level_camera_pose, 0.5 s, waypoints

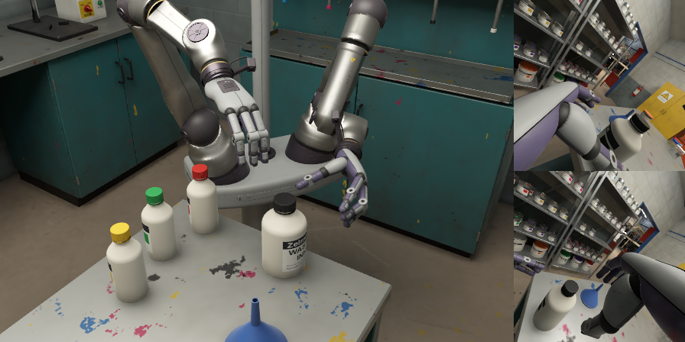R -22 475 822, 14 94 -31, 37 -34 -86, 85, tips 16 1 136, 27 102 138, 6 102 138, -16 101 134. L 129 600 847, -74 26 -62, -64 1 77, 106, tips 16 13 135, 28 -115 137, 6 -116 138, -18 -116 134. Camera 725, -1 53 85, 100 1 0
R495619456514594469537466414085t500500500i500500500m500500500r500500500 L532650462426526438436501577106t500500500i500500500m500500500r500500500

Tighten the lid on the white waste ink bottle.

R494619456514594470537467413085m500501500 L534648464425526439437501577106r500501500
